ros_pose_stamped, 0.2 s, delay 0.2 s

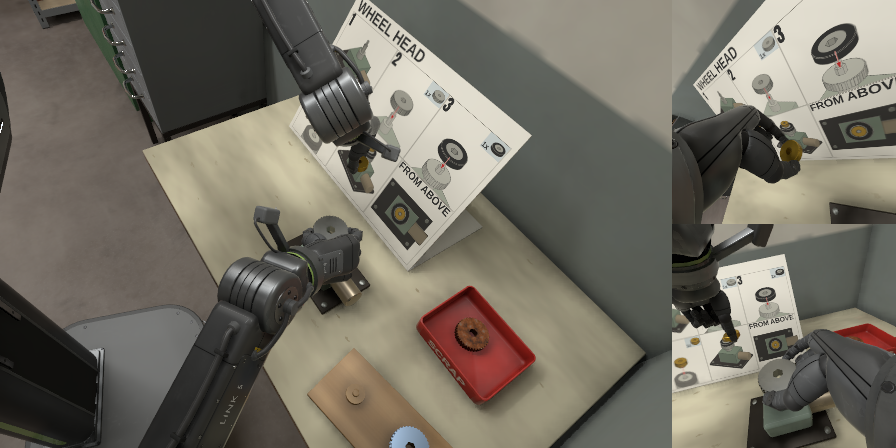R 499 -52 932, 12 76 -64, 99 -16 -1, 31, tips 13 10 105, 13 70 105, 5 38 53, -8 35 47, -18 35 43. L 574 63 954, 0 0 -100, -64 -77 0, 15, tips 13 -20 104, 13 -57 105, 6 -37 53, -8 -36 47, -18 -35 43. Base. Camera 374 -377 1458, 21 53 -82, 96 -25 9
right_pose: {position: {x: 0.4991, y: -0.0522, z: 0.9318}, orientation: {x: -0.690, y: -0.586, z: -0.322, w: 0.277}}
right_gripper: {position: 0.0314}
right_thumb: {thumb_x: 0.0134, thumb_y: 0.0098, thumb_z: 0.1045}
right_index: {index_x: 0.0131, index_y: 0.0697, index_z: 0.1054}
right_middle: {middle_x: 0.0053, middle_y: 0.0378, middle_z: 0.0531}
right_ring: {ring_x: -0.0081, ring_y: 0.0353, ring_z: 0.0469}
right_little: {little_x: -0.0182, little_y: 0.0345, little_z: 0.0432}
left_pose: {position: {x: 0.5743, y: 0.0632, z: 0.9535}, orientation: {x: 0.941, y: -0.339, z: 0.002, w: 0.001}}
left_gripper: {position: 0.0146}
left_thumb: {thumb_x: 0.0125, thumb_y: -0.0200, thumb_z: 0.1040}
left_index: {index_x: 0.0132, index_y: -0.0570, index_z: 0.1048}
left_middle: {middle_x: 0.0058, middle_y: -0.0375, middle_z: 0.0528}
left_ring: {ring_x: -0.0082, ring_y: -0.0355, ring_z: 0.0471}
left_little: {little_x: -0.0181, little_y: -0.0349, little_z: 0.0431}
base: {forward: 0.0000, left: 0.0000, turn_left: 0.000}

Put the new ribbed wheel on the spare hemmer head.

right_pose: {position: {x: 0.4989, y: -0.0420, z: 0.9288}, orientation: {x: -0.692, y: -0.583, z: -0.324, w: 0.276}}
right_gripper: {position: 0.0158}
right_thumb: {thumb_x: 0.0165, thumb_y: 0.0408, thumb_z: 0.0965}
right_index: {index_x: 0.0164, index_y: 0.0389, index_z: 0.0973}
right_middle: {middle_x: 0.0053, middle_y: 0.0373, middle_z: 0.0538}
right_ring: {ring_x: -0.0082, ring_y: 0.0351, ring_z: 0.0469}
right_little: {little_x: -0.0180, little_y: 0.0346, little_z: 0.0432}
left_pose: {position: {x: 0.5740, y: 0.0628, z: 0.9539}, orientation: {x: 0.941, y: -0.339, z: 0.002, w: 0.001}}
left_gripper: {position: 0.0004}
left_thumb: {thumb_x: 0.0146, thumb_y: -0.0360, thumb_z: 0.0992}
left_index: {index_x: 0.0153, index_y: -0.0411, index_z: 0.0998}
left_ring: {ring_x: -0.0083, ring_y: -0.0349, ring_z: 0.0474}
left_little: {little_x: -0.0179, little_y: -0.0349, little_z: 0.0431}
base: {forward: 0.0000, left: -0.0001, turn_left: 0.000}
